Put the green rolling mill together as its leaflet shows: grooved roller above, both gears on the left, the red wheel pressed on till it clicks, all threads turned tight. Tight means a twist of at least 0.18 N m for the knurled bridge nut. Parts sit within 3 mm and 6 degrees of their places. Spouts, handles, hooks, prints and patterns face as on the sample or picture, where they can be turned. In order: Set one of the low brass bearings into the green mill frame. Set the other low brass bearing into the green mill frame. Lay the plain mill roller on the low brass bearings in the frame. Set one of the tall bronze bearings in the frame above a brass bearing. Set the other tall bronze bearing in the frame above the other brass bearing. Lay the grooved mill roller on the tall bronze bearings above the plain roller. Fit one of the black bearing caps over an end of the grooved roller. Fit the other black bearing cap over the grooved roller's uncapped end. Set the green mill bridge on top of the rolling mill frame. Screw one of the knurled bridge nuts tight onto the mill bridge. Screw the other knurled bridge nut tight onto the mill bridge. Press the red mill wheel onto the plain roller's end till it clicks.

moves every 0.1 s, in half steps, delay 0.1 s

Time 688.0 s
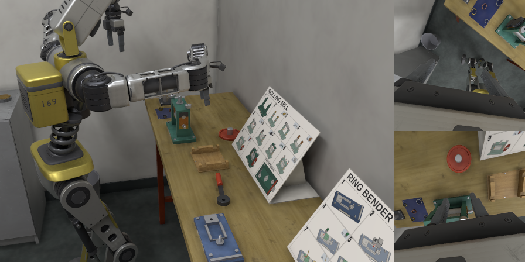C527 R511659626514599510534504406049e499603548 L412618678500600500556500417110e346593683

R511504503498464492500
R511502503498464492500
R513504502496464493500
R511504503496464493500
R509504503496464493500
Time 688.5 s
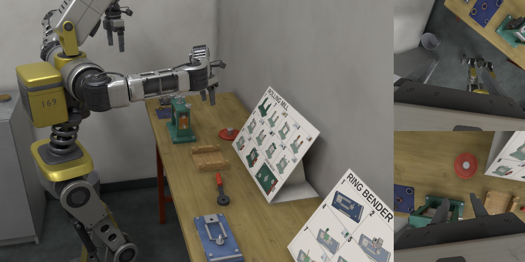C527 R514660626517598512564498424049e499604548 L412618678500600500556500417110e346593683

R511504501495464491500
R511504501495466491500
R511504503496466493500
R511504503496464493500
R511506503495464491500
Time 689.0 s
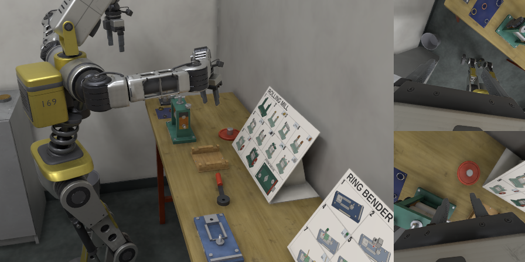C527 R517661627520597514586489450049e500604548 L412618678500600500556500417110e346593683

R511504503495466491500
R511504503495466491500
R509504502495468491500
R506504500496480495500
hold
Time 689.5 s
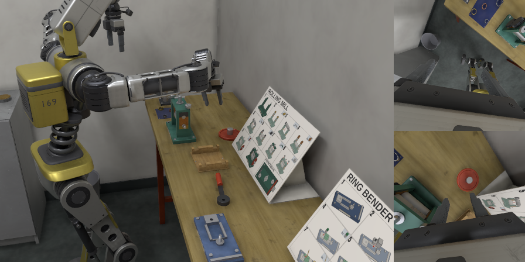C527 R520662627523596516595481477049e500604547 L412618678500600500556500417110e346593683

hold
R498498501500500500500
R500500500500498500500
R504502501499484496500
R509504502496472493500
R509504503493466490500
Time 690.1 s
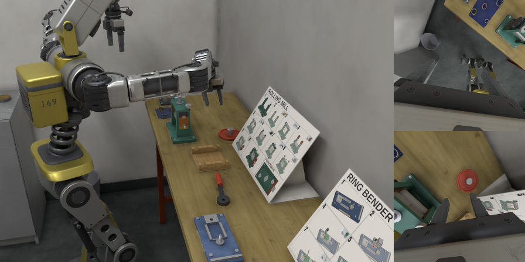C527 R520663628524596517597479486049e500605547 L412618678500600500556500417110e346593683

R509504503493464490500
R511504503493466490500
R513506500493466490500
R511506501493466490500
R509506502493466490500
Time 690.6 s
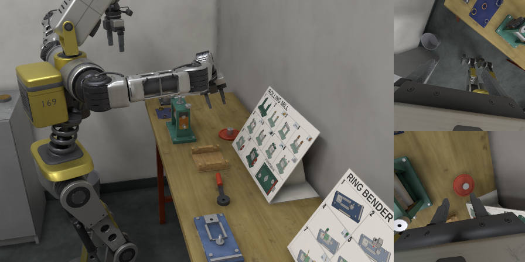C527 R523664628527595518593469519049e500605547 L412618678500600500556500417110e346593683

R509506503493466490500
R511506503493466490500
R511506503493466490500
R511506501491466490500
R511506501490466488500
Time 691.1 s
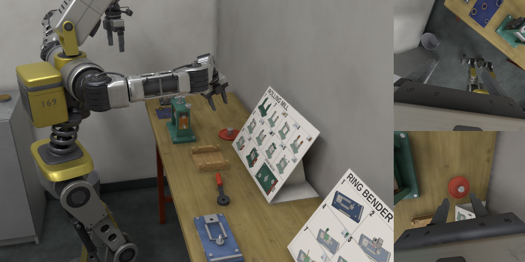C527 R526666629530593521578463551049e500605547 L412618678500600500556500417110e346593683

R509506503492466488500
R509508503493466490500
R511508501490466488500
R511508501490466488500
R509506503490468488500
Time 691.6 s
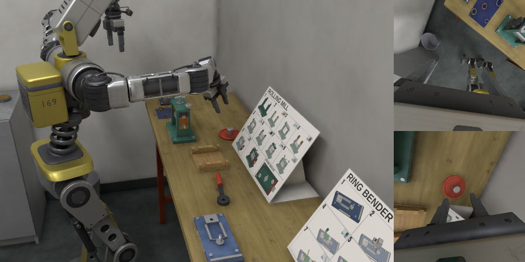C527 R529668629533592523553462576049e500606546 L412618678500600500556500417110e346593683

R509508503490468488500
R509508503490466488500
R511508501490466488500
R511508501490468486500
R511510501488468487500
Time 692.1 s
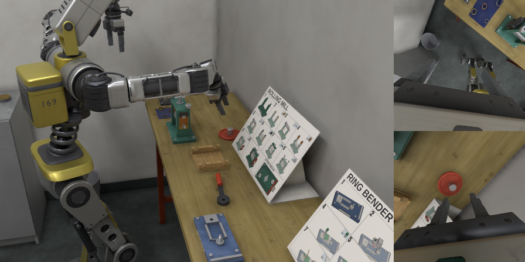C527 R532670630536590525522466591049e500606547 L412618678500600500556500417110e346593683

R509510503488468487500
R509510503490468486500
R509510502490468486500
R509510502488468487500
R509512502488468487500
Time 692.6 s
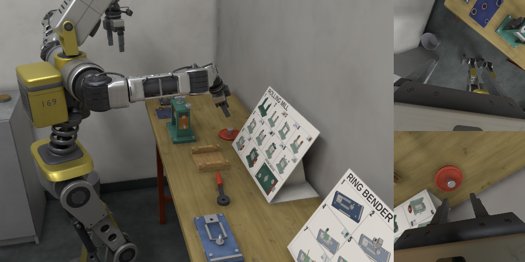C527 R534673631539588527488476596049e500607547 L412618678500600500556500417110e346593683

R509514503488468487500
R509514502488468487500
R509514502488468487500
R509516502488470487500e498496507
R509520502488470487500e497500505
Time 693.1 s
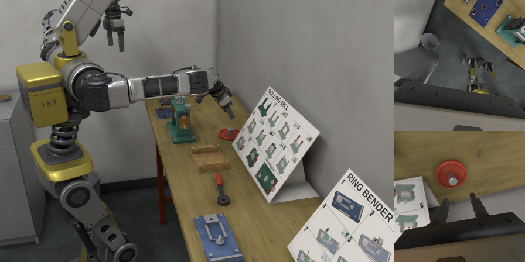C527 R537677631542586529457491590049e499608548 L412618678500600500556500417110e346593683

R507524504488474487500
R507536502493484492500
R504538501
R502526499
R500508500
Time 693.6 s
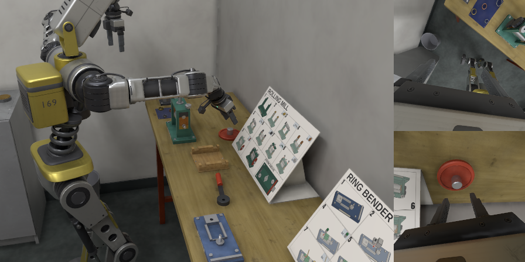C527 R539685632543585530443500582049e499612550 L412618678500600500556500417110e346593683

hold
hold
hold
R500522500
R500544500501500502500
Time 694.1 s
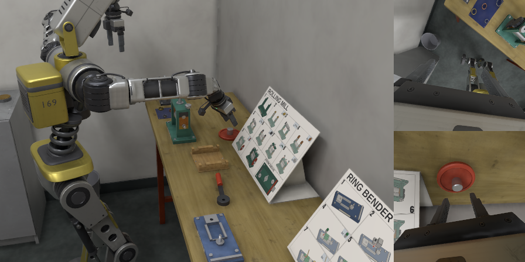C527 R539687632543585530443500582049e498613550 L412618678500600500556500417110e346593683

R500550500
R502542499
R500524500
hold
R500500500
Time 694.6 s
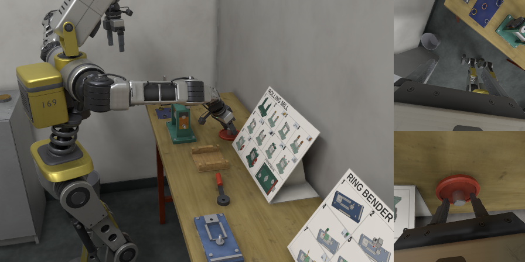C527 R539696632543585530443500582049e497619552 L412618678500600500556500417110e346593683

R499500498500500500470
hold
hold
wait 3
R500478500500502500490
R498456499
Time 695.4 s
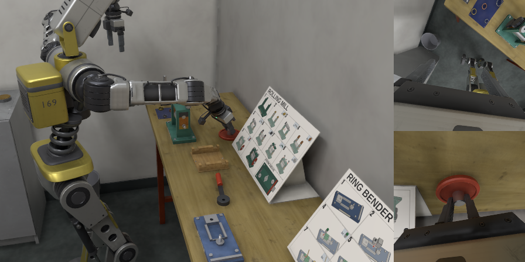C527 R539695631543585530443500582026e497618552 L412618678500600500556500417110e346593683

R493434496506504505500
R486426489511510509500
R483434486517516514500
R478448484522520516500
R476460482522522518500
